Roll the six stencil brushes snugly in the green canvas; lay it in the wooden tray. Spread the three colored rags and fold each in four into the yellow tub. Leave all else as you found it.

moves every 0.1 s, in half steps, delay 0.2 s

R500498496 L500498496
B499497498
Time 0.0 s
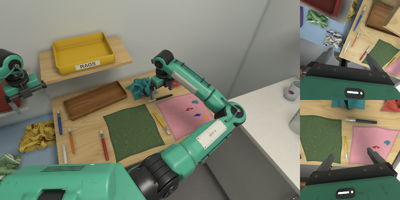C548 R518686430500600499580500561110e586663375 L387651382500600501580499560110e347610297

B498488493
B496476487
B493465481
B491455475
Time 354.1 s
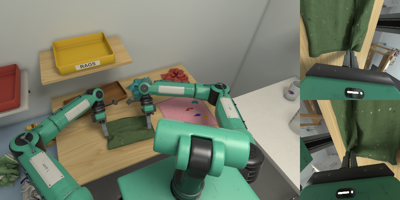C548 R502719399511578438480563575012e589677420 L447721390524578442522437425011e391663339

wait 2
R500498500 L500498500
R498496508 L498496510
R495492518 L495492518
R493490526502500500500 L493486526504500500500
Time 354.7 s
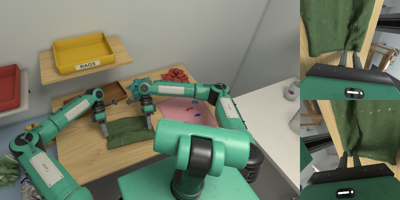C548 R502720399511578438480563575018e589677420 L447721390524578442522437426018e391663339

R491488530508500502500 L491484528510500502500
R491486530516500505500 L495482526518500505500
R495484528526500507500 L497480522526498509500
R497482526530500507500 L499480520531498511500
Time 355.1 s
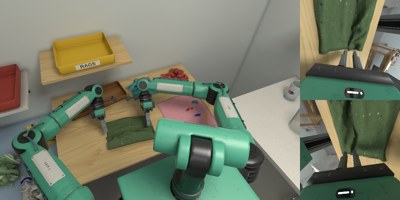C548 R501718404510579440480561577018e587675420 L445719395524579444523440424018e393662341

R497484524530500509500 L501482518533498510500e487474487
R495488526530500509500 L501486520530498509500e489478489
R497492526530500509500 L501490520530500509500e489480487
R497494526530500509500e510478502 L501494520531498511500e489488487
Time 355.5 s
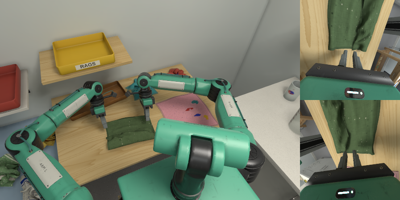C548 R499715411506590457477543587018e588670421 L445715400519591463527459413018e390657339

R497496524528498507500e510478502 L501494520531498511500e489490489
R497496524528498507500 L501496520529498511500
R497500524530498509500 L499498520529498511500
R497500524528500509500 L501498520529498511500
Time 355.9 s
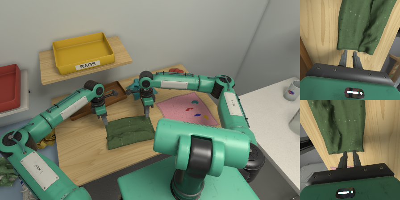C548 R499714417500598478475521594018e591665421 L445713405512598485530482406018e387653335

R497498520524500507500 L501498518527498511500
R497498514520498505500 L501498512520498507500
R498498510514498503500 L500498508512498505500
R500498504508500502500 L502498504506498502500
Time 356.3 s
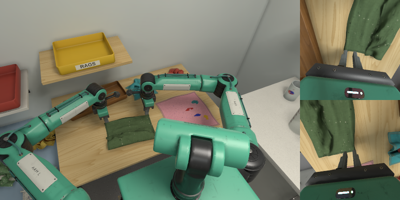C548 R498714422495600498474500596018e594663421 L445713410504600506532504405018e386652333

hold
hold
hold
hold
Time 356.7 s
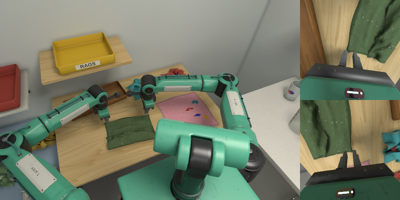C548 R497714424493600506473493596018e594662421 L445713411502599512533510406018e385652332

R504510500498498498504 L496508500496502502504
R506522502496498496500 L492520500492502502500
R506532504494496494500 L490532502488504503500
R506538504494496492500 L490538504486504503500
R504540502496496492500 L494540502488504503500
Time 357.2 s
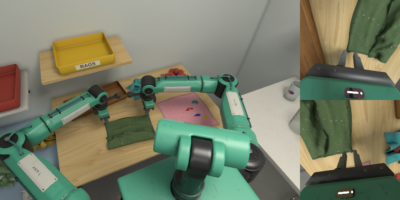C548 R498717424495600503472495596022e594663421 L444716411501600507532507406022e386653333

R502536498498498496500 L498536498494502502500
R502526498 L500526498498500502500
R502518498 L502518498
R502510498 L502510498
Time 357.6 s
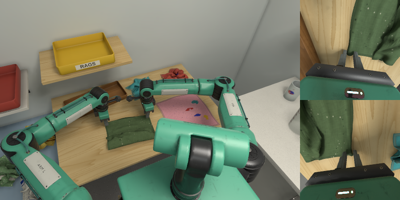C548 R499726425499600500470500595022e592667421 L442725412500600500530500405022e388657337

L500502498
hold
hold
hold
hold
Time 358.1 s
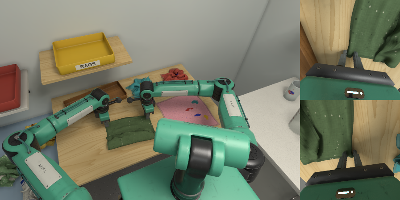C548 R499728425499600500470500595022e592669421 L442727412499600500530500405022e389658337

hold
R500500498 L502500498
R500502498 L502502498
L500504498
R502504498 L500504498
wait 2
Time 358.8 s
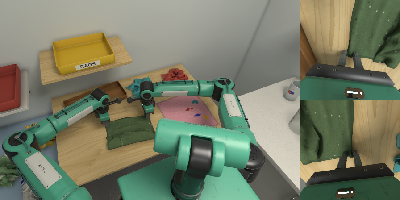C548 R499728425499600500470500595022e592669421 L442727412499600500530500405022e389658337

hold
R500502498500500498497 L500504498500500500497
R502502496 L502504496
R502502496500500500497
R502502496 L502502494500500500497
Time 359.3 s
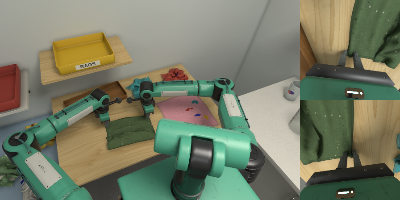C548 R499728424500600500470500595019e592669421 L442727412499600500530500405019e389659337

R502502496500500500497
R502502494 L502502494500500500497
R502502494500500500497
L502504494500500500497
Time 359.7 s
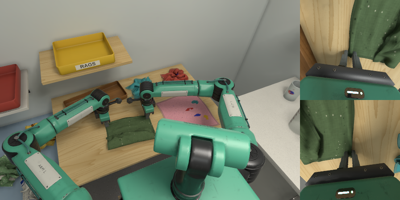C548 R499728424500600500470500595012e592669421 L443727412499600500530500405013e389659337

R502502496500500502497
R502502494 L502502494500500500497
R502502494500500500497 L502502494
L502504494
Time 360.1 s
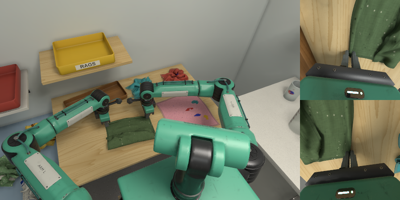C548 R499728423499600500470500595004e592669421 L443727411499600500530501405007e388659337

R502502494 L502502494
L502502494
R504504494 L500504494
R502502496500500500507
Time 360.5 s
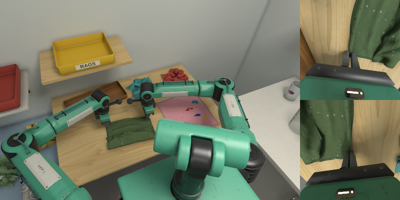C548 R499728423500600500470500595002e592669421 L443727410499600500530501405007e388659336

L500502496
hold
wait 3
R502502498500500500504 L500502496500500500497
L500502496500500500504
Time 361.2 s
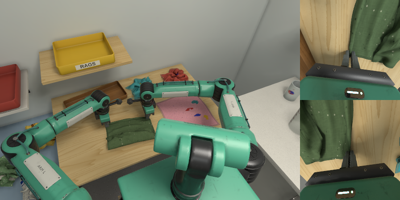C548 R499728423500600500470500595003e592669421 L443727410499600500530501405007e388659336

R502496496 L500496496500500498504
R502486494500500502500 L502486492500500496500
R503476488500500504500 L503476486502500496500
R505470482500500506500 L505468478502500496500
